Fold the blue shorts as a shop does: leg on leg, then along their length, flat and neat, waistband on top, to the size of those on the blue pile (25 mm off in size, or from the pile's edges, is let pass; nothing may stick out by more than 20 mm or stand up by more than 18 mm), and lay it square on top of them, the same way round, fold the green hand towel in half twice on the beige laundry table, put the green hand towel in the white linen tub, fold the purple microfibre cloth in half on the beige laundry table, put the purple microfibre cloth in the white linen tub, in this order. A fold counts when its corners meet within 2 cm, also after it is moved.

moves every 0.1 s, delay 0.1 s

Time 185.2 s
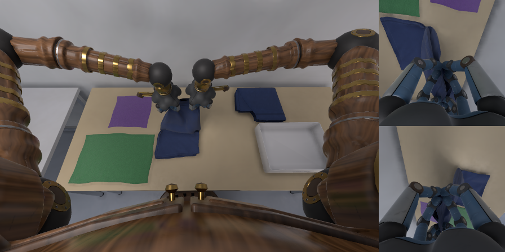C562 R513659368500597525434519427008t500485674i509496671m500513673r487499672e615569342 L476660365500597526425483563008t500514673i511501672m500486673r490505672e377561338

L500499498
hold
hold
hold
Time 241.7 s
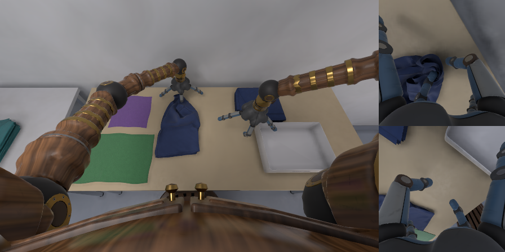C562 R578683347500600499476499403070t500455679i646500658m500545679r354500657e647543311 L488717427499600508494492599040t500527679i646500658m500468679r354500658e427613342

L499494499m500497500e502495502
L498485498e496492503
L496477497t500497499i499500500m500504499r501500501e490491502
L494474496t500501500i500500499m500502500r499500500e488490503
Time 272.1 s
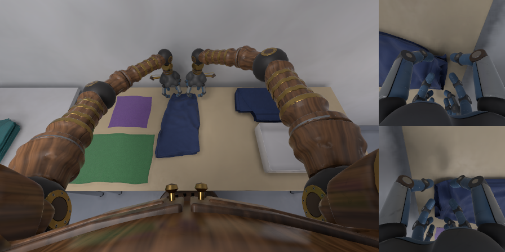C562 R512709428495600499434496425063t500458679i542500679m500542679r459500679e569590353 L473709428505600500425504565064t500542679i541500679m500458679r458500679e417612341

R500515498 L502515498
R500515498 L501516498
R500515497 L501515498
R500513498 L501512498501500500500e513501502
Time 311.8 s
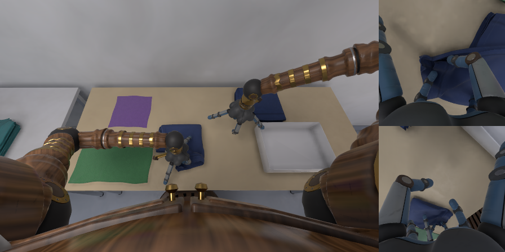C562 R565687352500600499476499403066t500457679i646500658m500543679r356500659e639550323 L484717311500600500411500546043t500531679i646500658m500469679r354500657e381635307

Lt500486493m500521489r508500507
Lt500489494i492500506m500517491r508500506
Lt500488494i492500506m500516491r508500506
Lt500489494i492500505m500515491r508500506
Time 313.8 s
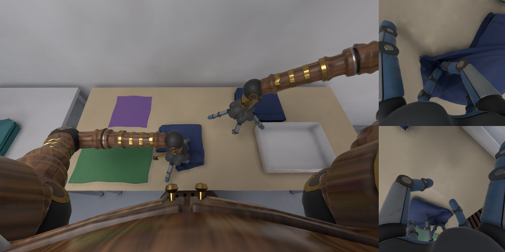C562 R565687352500600499476499403066t500457679i646500658m500543679r356500659e639550323 L484717311500600500411500546000t500509677i630500670m500489675r372500670e381635307

Li495500503r508500504
Li496500502r507500504
Lr505500503
Li498500501
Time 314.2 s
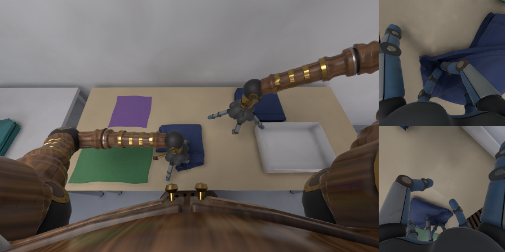C562 R565687352500600499476499403066t500457679i646500658m500543679r356500659e639550323 L484717311500600500411500546000t500508677i623500674m500489675r381500675e381635307

Li497500501
hold
Li497500501
L499497498i497500501
L499495496
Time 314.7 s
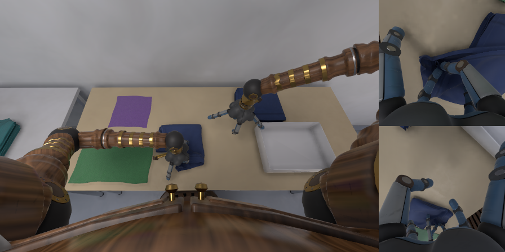C562 R565687352500600499476499403066t500457679i646500658m500543679r356500659e639550323 L484717311500600500411500546000t500508677i618500676m500489675r384500677e381635307

L499494495
L498494494
L498496493
L498499491
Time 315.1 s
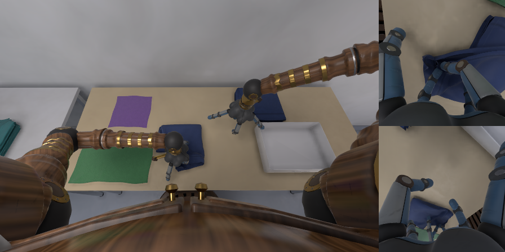C562 R565687352500600499476499403066t500457679i646500658m500543679r356500659e639550323 L484715309500600500411500546000t500508677i616500677m500489675r384500677e380634306

L498500490
L498499490
L498499491
L498500491
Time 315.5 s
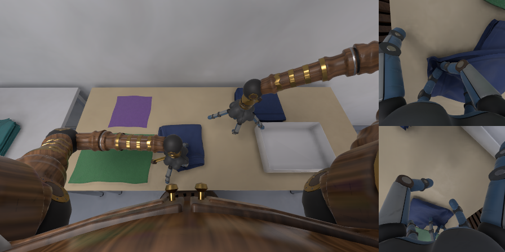C562 R565687352500600499476499403066t500457679i646500658m500543679r356500659e639550323 L483715305500600500411500546000t500508677i616500677m500489675r384500677e380634306

L498500491
L498500492
L499500495
hold
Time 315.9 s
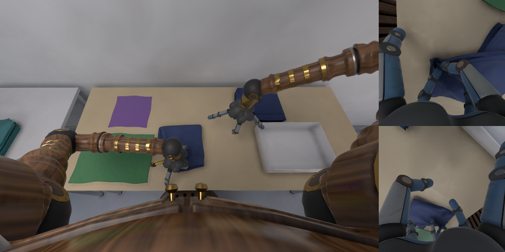C562 R565687352500600499476499403066t500457679i646500658m500543679r356500659e639550323 L483715302500600500411500546000t500508677i616500677m500489675r384500677e379634305

hold
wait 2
R496499500500502501500m500499500 L497503499e497501496
R494499500499504502500 L496506500t500476482
R493499500499506502500 L497504500t500483488i508500496m500524483r493500496
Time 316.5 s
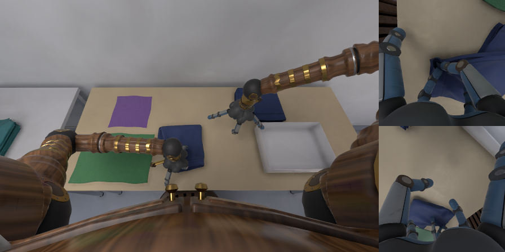C562 R564687352499600499475499403066t500457679i646500658m500543679r356500659e639550323 L482715302500600500411500546000t500508677i616500677m500489675r384500677e379635304

R493500501499507503500 Lt500498497i520500489m500507496r483500491
R492500502499507503500t500504499i499500501m500495499r500500499 L498500499t500511502i522500487m500491504r478500486
R492500501499507503500t500502500i500500499m500499500r498500498 L498500499i516500489m500492504
R491500501498507503500t500503499i499500500m500495499r499500499 L498499500t500515503i513500490m500484505r485500489
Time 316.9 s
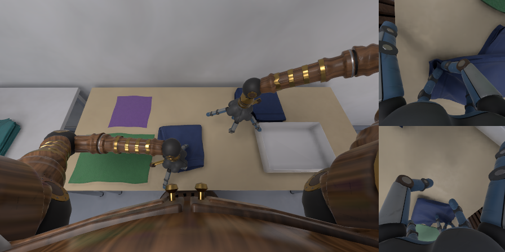C562 R561687353495600498466496406063t500458679i645500658m500541678r356500660e640552323 L482717302500600500411500546003t500512677i633500668m500489675r369500669e378635304

R491501501498508504500t500499501i502500498m500501501r495500496 L498499500t500505501m500493502r491500493
R491501501499508504500 L498500500t500506500m500492501
R491501501499508504500t500499500m500501500r497500497 L498500499t500501500m500498500
R490501501498509504500t500501500i505500496m500501500 L498499499t500506500m500494500r499500499
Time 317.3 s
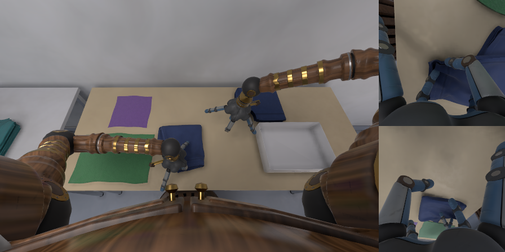C562 R558688354489599496455491411061t500459679i642500661m500540679r355500658e641556321 L481717302500600500411500546028t500524679i646500658m500477679r355500658e378634303

R490502501498509504500m500499500 L497498500t500502500m500497500
R490502501499509504500i502500498m500500501e501509500 L496492501t500504500m500495500
R489502501499509504500t500501500m500499500 L495484501t500502500m500497500
R489502501498510504500 L494480501t500503500m500497500
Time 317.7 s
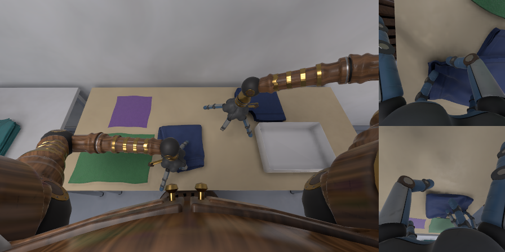C562 R553689355482598495444486419060t500460679i646500657m500540679r354500657e642560320 L480715303500600500411500546037t500528679i646500658m500472679r354500658e376633304

R490502501498510505500m500498499 L493481502m500498500
R489503500498509505500t500501500m500499500 L493484504500499499500t500502500m500498500
R489503500498510505500 L491488506500498497500
R489503500498510504500 L488491508500496495500
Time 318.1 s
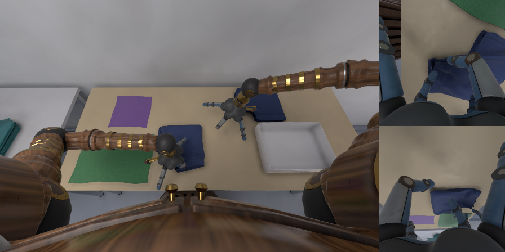C562 R548690356475597495434479428058t500461679i646500657m500539679r354500657e644566319 L477707304501600500411501546043t500531679i646500658m500469679r354500657e373630304

R489503500499510504500t500501500m500499500 L486493510499495494500
R489503500499510505500 L484494514499494493500
R489503499498510505500 L483494517499494492500
R489504499498510504500t500501500m500499500e500512498 L481494520499494492500
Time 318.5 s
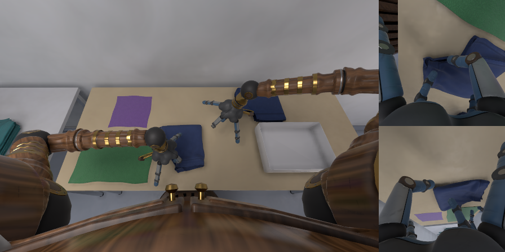C562 R543692357467595497425472440056t500462679i646500657m500538679r354500657e645572316 L472704310510600499408509539044t500532679i646500658m500468679r354500657e363624298

R489504500498510504500 L481494523499494492500m500499500
R489504500497509504500t500504498i498500501m500495498r502500501 L481495524499494492500e480489476
R490504499495509504500t500501500i500500499m500498500r500499500 L481496525499494492500
R490505498495509505500t500503499i499500501m500496498r501500501 L482497526499494492500
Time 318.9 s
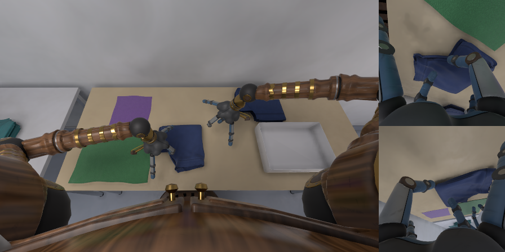C562 R539694357461592499419465453053t500464678i645500658m500536678r355500658e646578315 L465701320522598498407521530045t500532679i646500658m500468679r354500657e352618287

R491506499496508505500t500500501i502500499m500500501r499500499 L484498526499493492500
R491506499496508504500t500502499i500500501m500497499r500500501 L487498525500493492500
R491506499496508503500t500505498i493500506m500491497r506500505 L490498524500494493500
R491506499496508504500t500501500i499500500m500499500r499500500 L493500523499494493500
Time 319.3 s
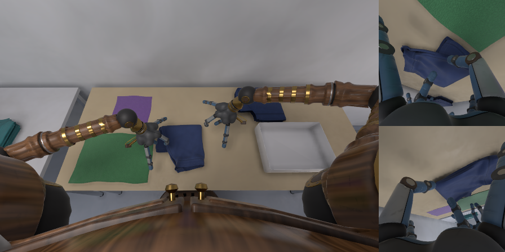C562 R534697357455589498416457467049t500465678i646500657m500534678r355500658e646584313 L458700332533594499408533521045t500532679i646500658m500467679r354500657e347615280

R492506500496508504500t500503499i499500501m500496499r503500502 L494501522498494492500
R492506499496507504500t500498501i504500497m500503502r497500497 L495502520498495492500
R492506499496507503500t500497502m500504502e496511500 L497503519498495493500
R492507499496507503500t500500501m500499500r498500499e496511500 L497505519499495493500
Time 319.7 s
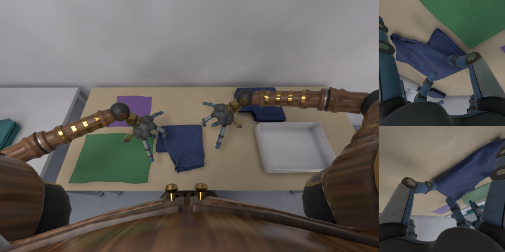C562 R530699357450586498416450480041t500468677i645500659m500530677r357500660e645591311 L456701342544590499411544512045t500532679i646500658m500467679r354500657e347616277

R492507499497507503500t500500501i501500499m500502501r498500499 L497506518499496494500
R493506498497506503500i501500499 L497505517498496494500
R494505498497506503500m500501501 L499505515498496494500
R495505499497506503500m500501500 L499506514499496495500
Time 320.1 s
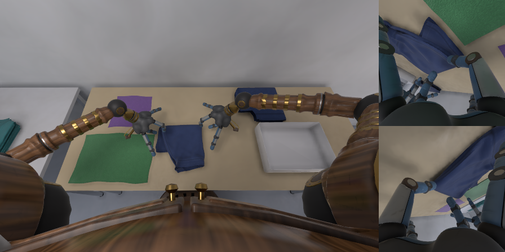C562 R527703357445584498417445492045t500467679i645500659m500532678r354500657e644596310 L455703351552585500415552504045t500532679i646500658m500467679r354500657e349620276

R495505499498505502500i502500498 L499505512499497496500
L499503507
L500500502500499499500
R500499499500500500500
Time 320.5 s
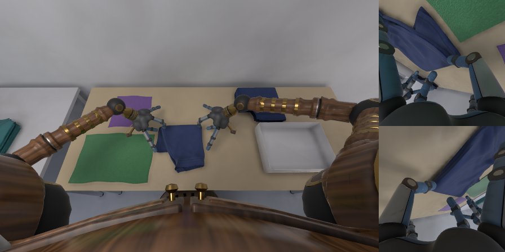C562 R524705357443582499418443500046t500467679i644500659m500533678r354500657e644599308 L455705356557582500418557500045t500532679i646500658m500467679r354500657e351623277

hold
hold
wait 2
R501499499
hold
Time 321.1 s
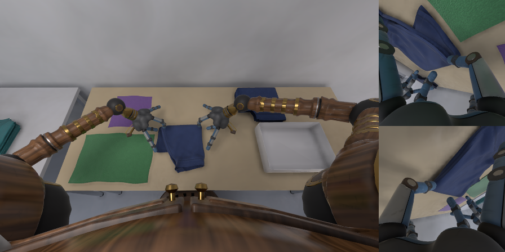C562 R524705357443582499418443500046t500467679i644500659m500533678r354500657e644599308 L455705356558582500419558499045t500532679i646500658m500467679r354500657e351623276

hold
hold
R500505499499500500500 L500504499499500500500
R499510499497500500500 L500508498498500500500
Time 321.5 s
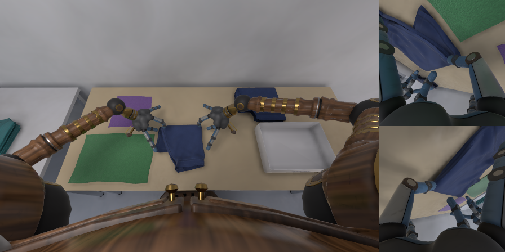C562 R525705357443582499418443500046t500467679i644500659m500533678r354500657e644599308 L455705356558582500418558499045t500532679i646500658m500467679r354500657e351623276

R496513499496500500500 L500511498496500500500
R495514499496500500500 L500512499496500500500
R493514499496500500500 L501512499496500500500
R492512499496500500500e487509509 L502511499496500500500
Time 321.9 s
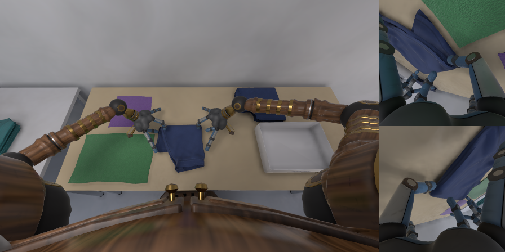C562 R523711357443582494418443503046t500467679i644500659m500533678r354500657e641604310 L455710356558581496419558496045t500532679i646500658m500467679r354500657e353625278

R492509499 L504508499
R492506499t500503500i502500498m500498501 L506505500t500498500m500502500
R495504498t500504499i501500499m500496499r501500501 L505503499t500496498i499500500m500505498r501500501
Rt500510496i499500501m500486494r504500503 L503501499t500498500i500500499m500502500r499500500
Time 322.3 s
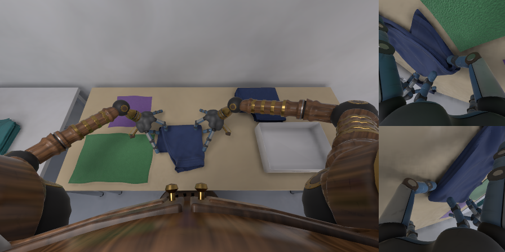C562 R519715357443581492418443505044t500468679i644500660m500532679r354500657e636607312 L457714355558581493419558494043t500531679i646500658m500468679r354500657e355627280

R499500499t500503500i503500498m500496500r501500500 L502501499t500497499i501500499m500505498r500500501
R499500499t500505498i501500499m500492497r501500501 L502501499t500490495i500500499m500515493r506500505
Rt500498502i503500497m500504503r497500498 L503500499t500497501i505500496m500503501r501500500
R499500499t500502501m500499502 L503500499t500500502m500499503r498500498
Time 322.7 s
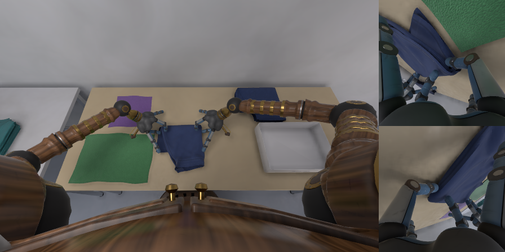C562 R519716357443582492418443505028t500475677i643500660m500523676r355500659e636608313 L458715356558581493419558494025t500523676i640500663m500479675r357500660e356628281

R499501499 L502500499t500501503m500497504
Rt500502499i503500497m500496499 L502500499t500496499i503500497m500505498r499500500
R500500499t500512494i500500499m500482491r502500502 L502501499t500486493i498500501m500520489r505500505
R499500499t500503501i503500497m500496501r499500499 L503501499t500497501i502500498m500503501r500501500
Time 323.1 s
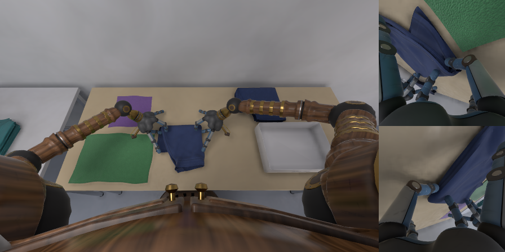C562 R519716357443582492418443505026t500477678i642500661m500522678r355500659e636608313 L459715356558581493419558494024t500522678i643500660m500479677r354500658e357628281

Lt500500503m500497504r499500499
R500500499t500499503m500502504 L502500499t500502503m500495505
R500501499t500504501m500498501 Lm501500500
Rt500507496i504500497m500489494r499500499 L502501499t500490495i501500499m500516492r501500500
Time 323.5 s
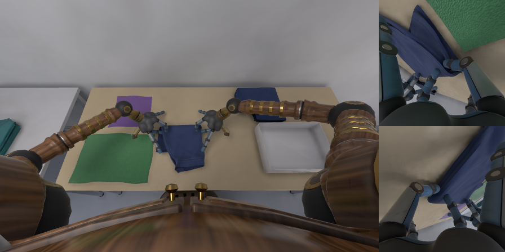C562 R518716357443582492418443505018t500480679i641500662m500518679r356500659e635608313 L460715355558581493419558494017t500518678i642500661m500481678r357500660e357628281

R499500499t500518489i500500499m500473483r502500502 Lt500499501i504500497m500501501r497500497
R499500500t500526483i496500503m500462472r506500505 Lt500499502m500500503
Rt500523485i492500506m500468475r509500507 L500500499t500500503m500498504
R500500499i492500506r509500507 L500501499t500497501m500503501r496500496
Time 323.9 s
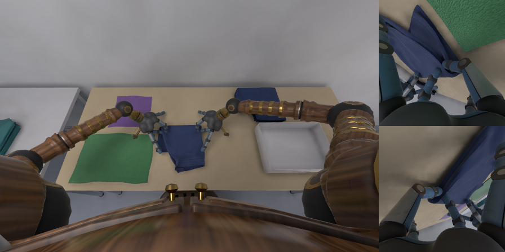C562 R518717357443582492418443505001t500488675i640500663m500509675r361500664e635609313 L460716355558581493419558494009t500514678i645500659m500485679r358500661e357629281

Rt500522484i492500506m500468474r506500504 Lt500495500m500506499
R500500499i492500505r503500502 Lt500495500m500506499
Ri492500505 Lt500495500m500506499
Ri492500505 Lt500494500m500508500
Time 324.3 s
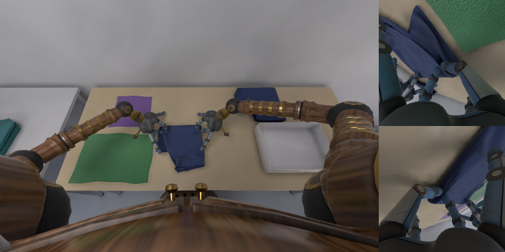C562 R518717357443582492418443505001t500489676i630500670m500509675r372500672e635609313 L460716356558581493419558494002t500509679i646500658m500488680r359500662e357629281

Ri492500505 Lt500493500m500509500
Ri493500504r498500499 Lt500488495i499500501m500516491r496500496
Lt500476485i494500505m500535478r499500499
Lt500465476i493500506m500549463r503500502
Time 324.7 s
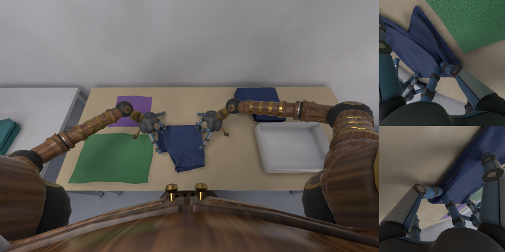C562 R518717357443582492418443505001t500489676i621500675m500509675r372500672e635609313 L460716356558581493419558494000t500508682i645500658m500488683r360500663e357629281

Ri498500500 Lt500464474i492500506m500552459r505500504
Li492500506r505500504
Ri498500501 Li492500506r503500502
Ri498500501 Li492500505r503500502
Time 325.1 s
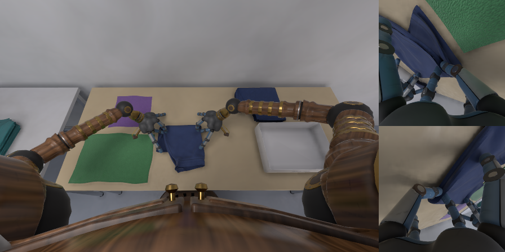C562 R518717357443581492418443505001t500489676i618500676m500509675r371500671e635609313 L460716356558581493419558494000t500508682i635500666m500489683r368500669e357629281

Li492500505
Li492500505r503500502
Li492500505
R500499499 L500499500i491500505
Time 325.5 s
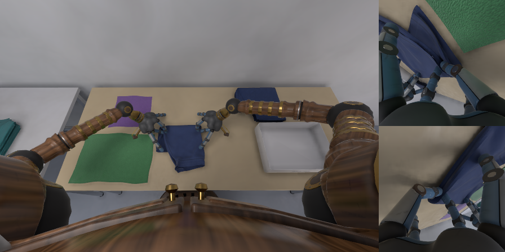C562 R518717357443582492418443505001t500489676i616500677m500509675r371500671e635609313 L460716356558581493419558494000t500508682i626500672m500489683r371500671e357629281

R501496499 L499496500i494500503
R501492500 L498492500
R502489501 L497489501i497500501
R503488501 L496488501i497500501
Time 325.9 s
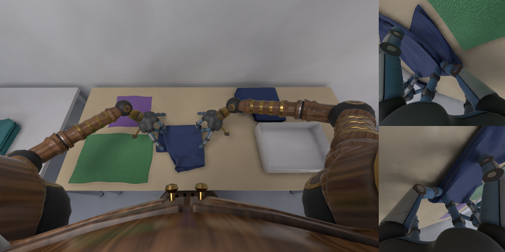C562 R518715357443582492418443505000t500489676i616500677m500509675r371500671e635608313 L460714356558581493419558494000t500508682i618500676m500489683r372500672e357628281

R503489501 L496488501
R502490501e501493503 L497490501
hold
R502498500 L498498500
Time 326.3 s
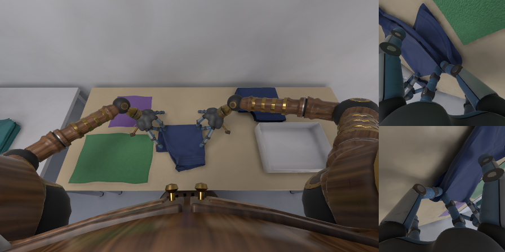C562 R518711358442581492418443505001t500489675i616500677m500509675r371500671e637605313 L459710357558581493419558494000t500508682i616500677m500489683r372500672e355626282

hold
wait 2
R502499501 L499500502
R502499504 L499500504
R502499506 L499500506
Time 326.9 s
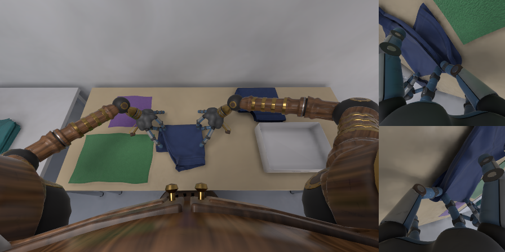C562 R518711358442581492418443505001t500489675i616500677m500509675r371500671e637605314 L459710357558581493419558494000t500508682i616500677m500489683r372500672e356626282

R501500506 L498500508
R501500506 L498500509e502497511
R500499507 L499500509
R501499507 L499501509
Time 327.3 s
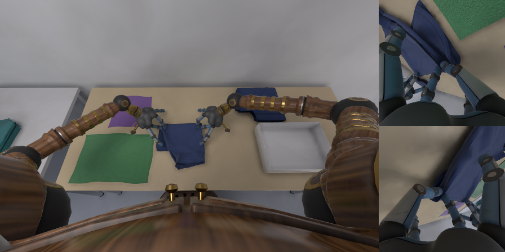C562 R518711361442581492418443505001t500489675i616500677m500509675r371500671e635605314 L459710361558581493419558494000t500508682i616500677m500489683r372500672e357626285

R501500507 L499502509
R501502506 L499503508
R501504505 L499504508
R501505505 L499505507
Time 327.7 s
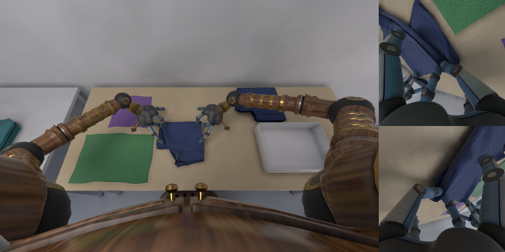C562 R518711364442581492418443505000t500489675i616500677m500509675r371500671e634606315 L459711365558581493419558494000t500508682i616500677m500489683r372500672e358626288

R501505504 L499506506
R501504503 L499505504
R501504502 L500504503
R501502501
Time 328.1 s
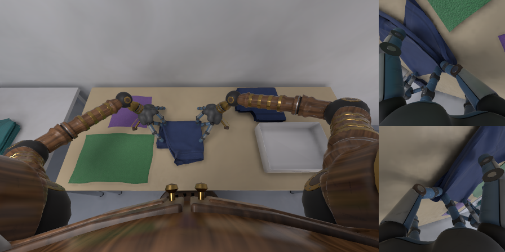C562 R518713366442581492418443505000t500489675i616500677m500509675r371500671e633608316 L459713367558581493419558494000t500508682i616500677m500489683r372500672e360627290

hold
hold
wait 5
R501499499
R501496497e500495503 L499496498
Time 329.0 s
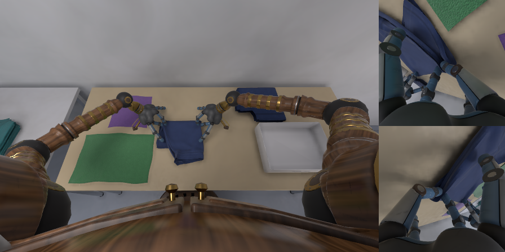C562 R518714366443581492418443505000t500489675i616500677m500509675r371500671e632609316 L459714368558581493419558494000t500508682i616500677m500489683r372500672e361627290

R501492495 L499492496
R501488493 L499488494
R501486492 L499486493
R501484492 L499484494
